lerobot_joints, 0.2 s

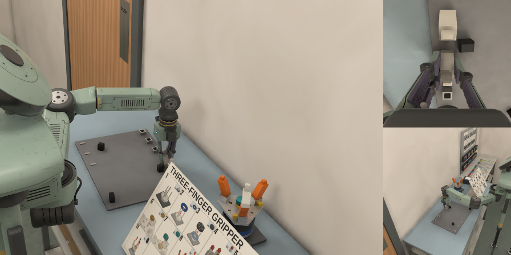R joints -74 106 90 94 74 89 -104, 708 231 40, 0 0 -100, -99 10 0, 21. Torso joints 615. Base. Camera -15 -936 1014, 49 70 -52, 84 -53 9
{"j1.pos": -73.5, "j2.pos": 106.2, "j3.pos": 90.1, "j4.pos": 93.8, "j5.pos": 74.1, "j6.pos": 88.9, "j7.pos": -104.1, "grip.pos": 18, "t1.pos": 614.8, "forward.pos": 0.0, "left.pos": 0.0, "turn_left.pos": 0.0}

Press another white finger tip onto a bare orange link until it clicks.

{"j1.pos": -73.4, "j2.pos": 107.1, "j3.pos": 89.1, "j4.pos": 93.1, "j5.pos": 73.0, "j6.pos": 90.0, "j7.pos": -103.5, "grip.pos": 9, "t1.pos": 614.9, "forward.pos": 0.0, "left.pos": 0.1, "turn_left.pos": 0.0}
